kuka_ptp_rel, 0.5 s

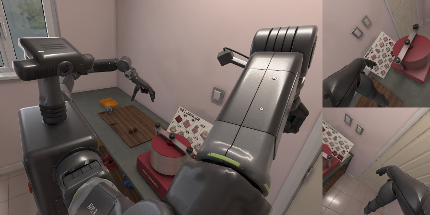R joints 10 121 27 91 117 -86 15, 347 -427 592, 0 0 -100, 100 0 0, 96, tips 15 -12 123, 24 105 124, 6 106 125, -10 40 66, -22 38 60. L joints 127 63 -108 106 101 -64 14, 463 260 400, 0 0 -100, -88 48 0, 96, tips 15 12 123, 24 -105 124, 6 -106 125, -10 -40 66, -21 -39 60. Torso joints 383. Base. Camera -61 -550 812, 58 70 -43, 79 -60 8

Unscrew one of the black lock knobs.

R: PTP_REL {A1 2.33, A2 -2.26, A3 -1.32, A4 0.20, A5 -0.29, A6 -0.60, A7 3.15}
L: PTP_REL {A1 0.00, A2 -0.05, A3 -0.02, A4 0.00, A5 -0.01, A6 0.02, A7 0.04}
